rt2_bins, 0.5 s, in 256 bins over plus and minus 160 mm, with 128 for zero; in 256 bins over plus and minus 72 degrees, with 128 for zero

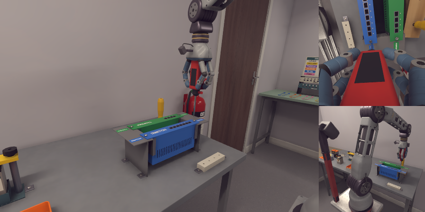R 760 -117 282, 0 -1 -100, 99 -11 0, 35, tips 19 -26 146, 18 25 146, -18 27 146, -18 -25 146. Base. Camera 336 412 377, 74 -61 -27, -63 -78 3

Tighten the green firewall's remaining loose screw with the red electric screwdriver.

0 184 128 129 128 128 123 216 128 128 128 128 128 128 128 128 128 128 128 128 128 128 128
